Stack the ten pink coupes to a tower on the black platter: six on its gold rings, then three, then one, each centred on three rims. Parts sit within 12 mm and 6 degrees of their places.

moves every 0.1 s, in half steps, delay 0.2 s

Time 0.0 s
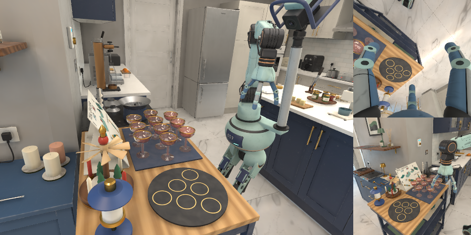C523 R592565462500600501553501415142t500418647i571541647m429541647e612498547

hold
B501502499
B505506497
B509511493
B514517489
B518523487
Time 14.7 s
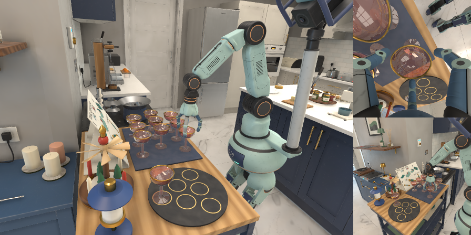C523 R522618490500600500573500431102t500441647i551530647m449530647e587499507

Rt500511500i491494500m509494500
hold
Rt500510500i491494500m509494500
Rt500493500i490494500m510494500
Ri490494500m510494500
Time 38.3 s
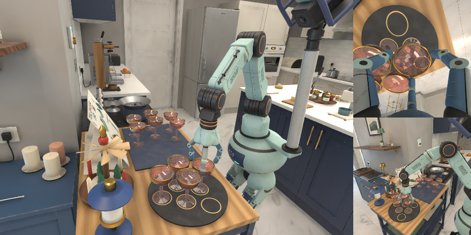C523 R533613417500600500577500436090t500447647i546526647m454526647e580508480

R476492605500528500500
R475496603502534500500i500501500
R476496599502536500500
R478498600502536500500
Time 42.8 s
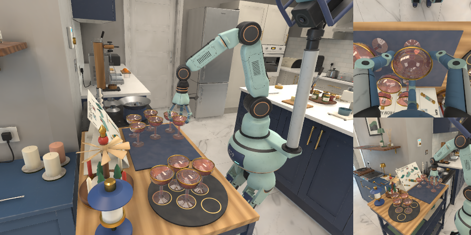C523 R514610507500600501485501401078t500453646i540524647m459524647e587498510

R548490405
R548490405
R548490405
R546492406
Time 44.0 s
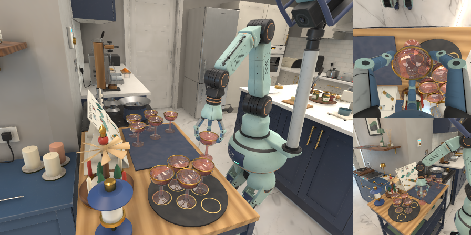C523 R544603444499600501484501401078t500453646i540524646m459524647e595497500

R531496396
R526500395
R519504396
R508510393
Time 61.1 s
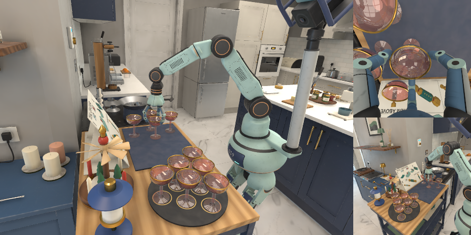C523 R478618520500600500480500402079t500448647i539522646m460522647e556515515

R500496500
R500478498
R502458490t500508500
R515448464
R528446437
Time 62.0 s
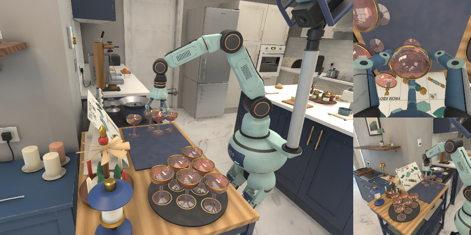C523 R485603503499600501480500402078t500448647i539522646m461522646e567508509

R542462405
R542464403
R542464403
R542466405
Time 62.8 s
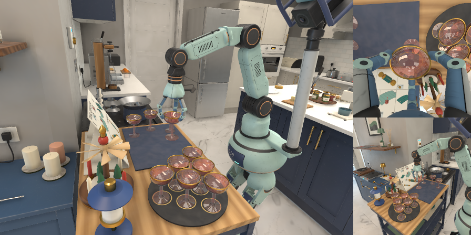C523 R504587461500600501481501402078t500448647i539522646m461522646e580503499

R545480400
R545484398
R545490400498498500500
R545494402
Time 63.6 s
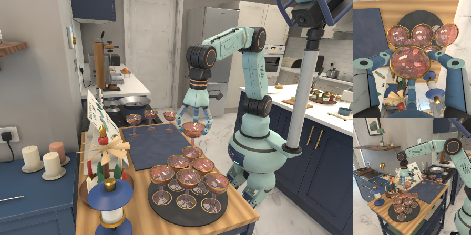C523 R524582417499600501481501402078t500448647i539522646m461522646e581507482

R527506441
R518504459
R509502480
hold
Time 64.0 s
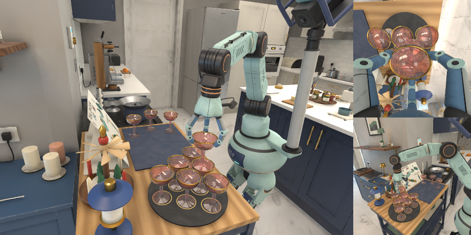C523 R531584403499600501481501402078t500448647i539522646m461522646e580511474

hold
hold
hold
R502508500
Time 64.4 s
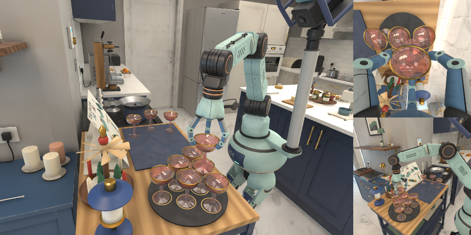C523 R531584402500600500481500402078t500448647i539522646m461522646e580512474

R502518500
R500518498
R500516500
R500512500
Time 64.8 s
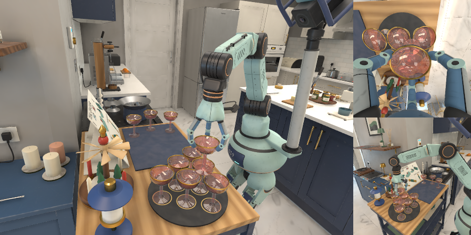C523 R531587402500600500481500402078t500448647i539522646m461522646e580512474

R500508500i487494498m513495498
hold
hold
hold
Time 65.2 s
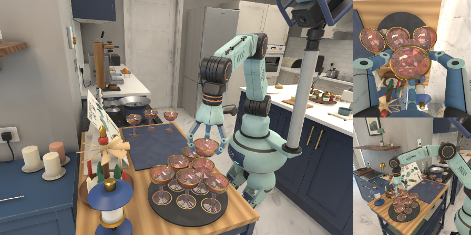C523 R531589402500600500482500402078t500448647i539522646m461523646e580512474

Rt500504500i493497499m506497499
Rt500499500i499500500m500499500
Rt500498500i502501500m498501500
Rt500496500i504502500m497502500
Rt500490500i512507500m488507500
Ri512507500m488507500
Rt500497500i508505500m491505500
Rm497502500
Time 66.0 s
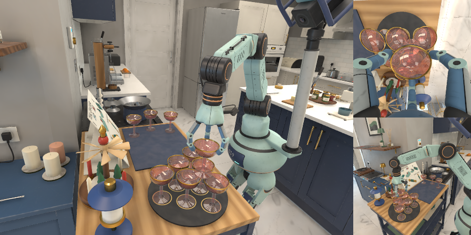C523 R531589402500600500482500402094t500441647i546526647m454526647e580512474

hold
hold
R500490500
R500470500
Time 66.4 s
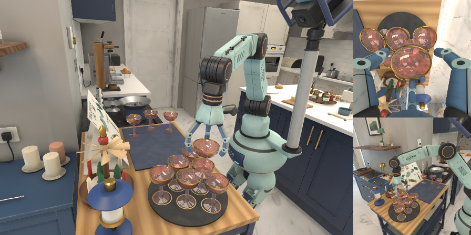C523 R531589402500600500482500402103t500440647i551529647m448530647e580512474

R490460516
R473462545
R456470570
R448484586
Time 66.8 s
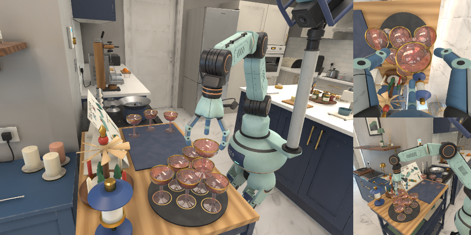C523 R527581408500600500482500402103t500440647i551530647m448530647e580510477

R445498592500502500500
R445506590
R445512592
R445514590502502500500
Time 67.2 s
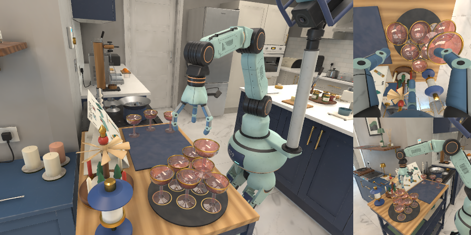C523 R517580426500600500481500402103t500440647i551530647m448530647e579506486

R445518590
R443520589
R443522589500502500500
R445524590
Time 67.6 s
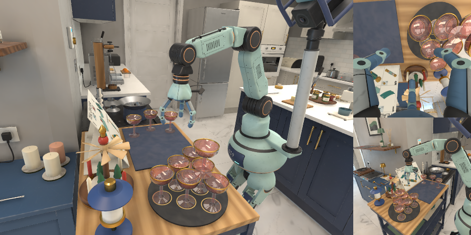C523 R505584445500600500480500402103t500440647i551530647m448530647e577506493

R446524588501502502500
R444526587501502502500
R444528585502504500500
R442528585
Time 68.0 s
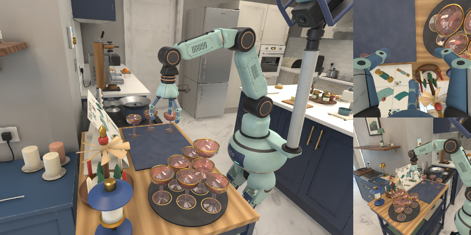C523 R492589465500600499479500402103t500440647i551530647m448530647e571507498

R442530587
R442532587501502502500
R443530583
R439530582
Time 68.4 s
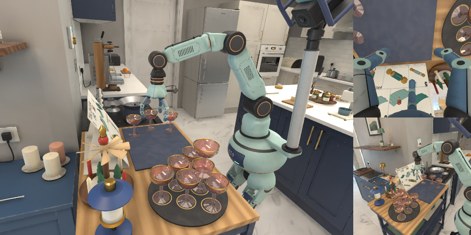C523 R480596484500600500477500403103t500440647i551530647m448530647e563512502

R437532581502502500500
R437532579
R437532581500502502500
R435532581500502502500
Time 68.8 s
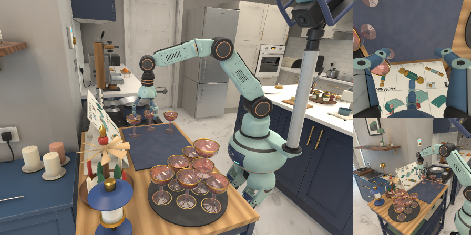C523 R467603502501600500476500403103t500440647i551530647m448530647e551520508

R436530575
R441528564
R453522550
R467514535
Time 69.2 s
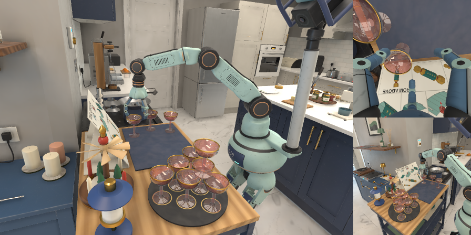C523 R453609518501600500475500403103t500440647i551530647m448530647e539534515

R478508521
R491504510
hold
R500500498
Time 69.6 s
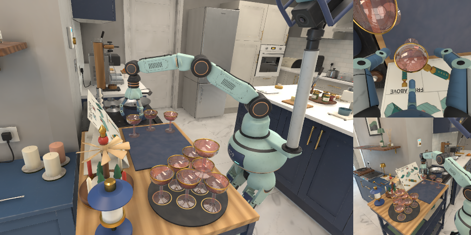C523 R448611523500600500475500403103t500440647i551530647m448530647e535541518

hold
hold
hold
R498510500
R499520498
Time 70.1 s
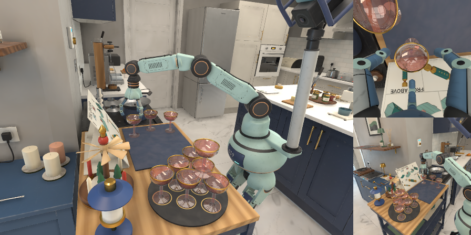C523 R448611523500600500475500403103t500440647i551530647m448530647e535541518

R499526498
R500524498
R500520498
R500512500
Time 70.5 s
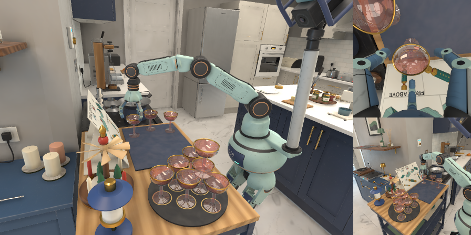C523 R448616523500600500475500403103t500440647i551530647m448530647e534542518

R500506500
hold
R500500500
hold
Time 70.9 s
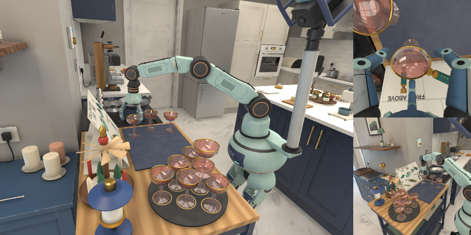C523 R448618523500600500475500403103t500440647i551530647m448530647e534542518

Rt500507500i495497500m505497500
Rt500513500i490494500m510494500
Ri490494500m510494500
Ri490494500m510494500
Rt500491500i490494500m510494500
Rt500493500i498499500m502499500
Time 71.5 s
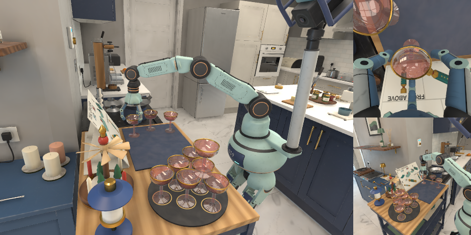C523 R448618523500600500475500403081t500452647i542524647m457525647e534542518

Rt500501500i494498499m506497499
Rt500509499i488495497m512494497
Rt500510499i486493497m514493497
hold
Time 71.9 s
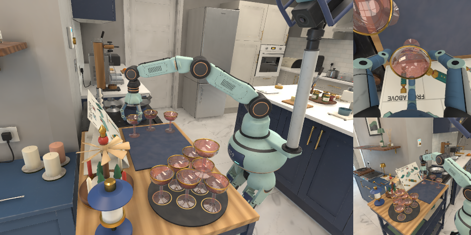C523 R448618523500600500475500403080t500447647i540522647m460522647e534542518

R500496500
R502478499
R508460494
R531454473
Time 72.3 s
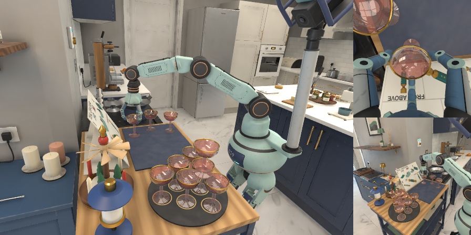C523 R448616523500600500475500403078t500448647i539522646m460522646e534541518

R554456447
R569458426500502500500
R571464419
R564468415500502498500
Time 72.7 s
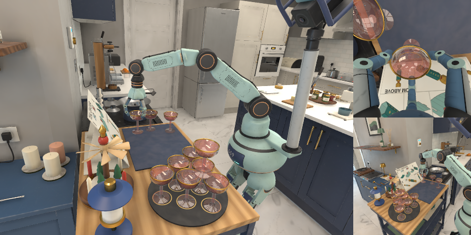C523 R458607512499600500474500403078t500448647i539522646m460522646e544527513

R561468410500504498500
R557470409
R554468406499502498500
R550468405499502498500
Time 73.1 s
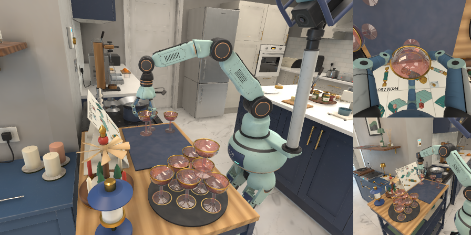C523 R471600493499600501472501404078t500448647i539522646m460522646e556516505

R546468404498504500500
R544468404
R542470403500502498500
R541470399500504498500
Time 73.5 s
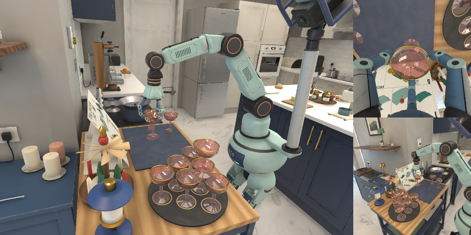C523 R482593472499600500470500405078t500448647i539522646m460522646e563512498

R539474400
R537476400498502500500
R538478396498504500500
R538480396
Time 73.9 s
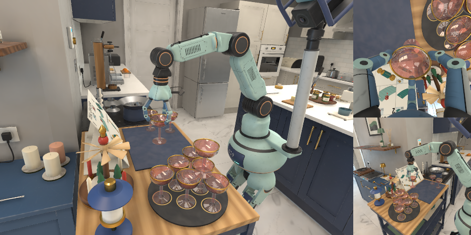C523 R490587450500600501468501405078t500448647i539522646m460522646e567512491

R537484398498502500500
R536488395498502500500
R535490397498502500500
R535496408
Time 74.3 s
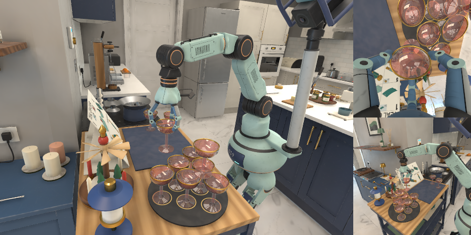C523 R499584427500600501466500406078t500448647i539522646m460522646e567515481

R531498417
R524500436
R517502457
R509500480
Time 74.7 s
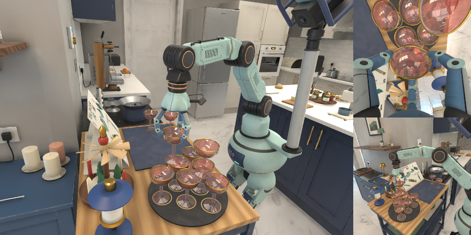C523 R505583409500600501465500406078t500448647i539522646m460522646e567521471

hold
R500500500i487495498m513495498
hold
hold
hold
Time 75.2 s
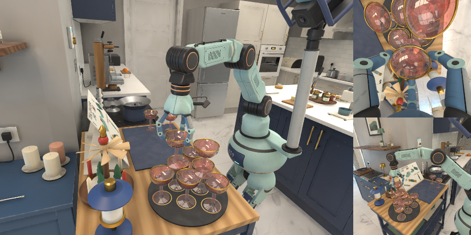C523 R507584406500600500465500406078t500448646i539522646m460522646e567522470

R504508499
R507516496
R507518496
R504516499
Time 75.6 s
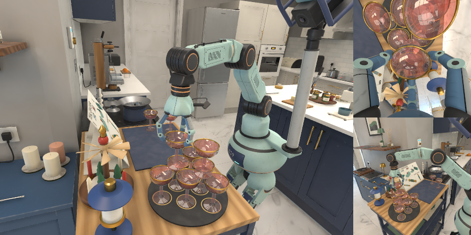C523 R508586406500600500465500406078t500449646i539522646m461522646e567522470

R502512500
R500508500
R500504500
R500502500
